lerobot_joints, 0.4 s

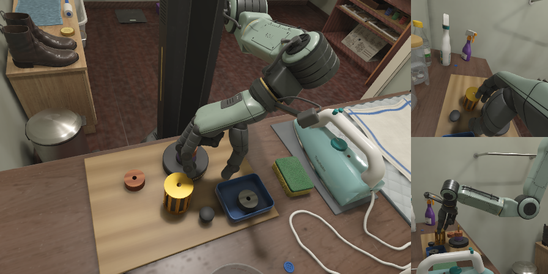R joints 22 15 95 -40 -100 99, 517 -329 113, 25 -17 -95, -59 -81 -1, 49, tips 20 22 149, 31 91 150, 8 91 150, -13 48 79. Torso joints 776. Camera 727 -541 532, -50 44 -74, 51 85 15
{"j1.pos": 22.3, "j2.pos": 14.6, "j3.pos": 95.1, "j4.pos": -40.3, "j5.pos": -99.9, "j6.pos": 98.7, "grip.pos": 43, "thumb_x.pos": 19.5, "thumb_y.pos": 22.2, "thumb_z.pos": 148.7, "index_x.pos": 31.0, "index_y.pos": 90.5, "index_z.pos": 150.1, "middle_x.pos": 8.4, "middle_y.pos": 90.7, "middle_z.pos": 150.3, "ring_x.pos": -13.3, "ring_y.pos": 48.3, "ring_z.pos": 79.3, "t1.pos": 776.4}

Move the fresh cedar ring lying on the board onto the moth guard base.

{"j1.pos": 33.3, "j2.pos": 11.9, "j3.pos": 98.4, "j4.pos": -37.9, "j5.pos": -93.1, "j6.pos": 90.5, "grip.pos": 45, "thumb_x.pos": 19.6, "thumb_y.pos": 20.8, "thumb_z.pos": 148.7, "index_x.pos": 31.0, "index_y.pos": 91.2, "index_z.pos": 150.1, "middle_x.pos": 8.5, "middle_y.pos": 91.9, "middle_z.pos": 150.3, "ring_x.pos": -13.3, "ring_y.pos": 48.6, "ring_z.pos": 79.2, "t1.pos": 776.4}
